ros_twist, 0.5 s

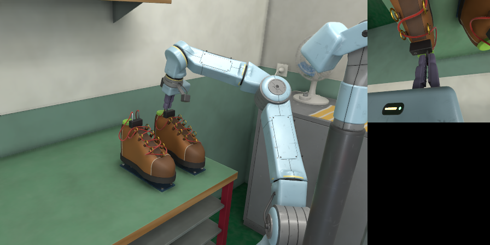R 598 -34 216, 28 0 -96, -1 100 -1, 5. Base. Camera -193 708 563, 64 -68 -36, -71 -70 5

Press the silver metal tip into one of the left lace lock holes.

twist: {linear: {x: -0.004, y: 0.000, z: 0.018}, angular: {x: 0.00, y: 0.00, z: 0.00}}
gripper: {position: 0.020}
cmd_vel: {linear: {x: 0.000, y: 0.000}, angular: {z: 0.000}}
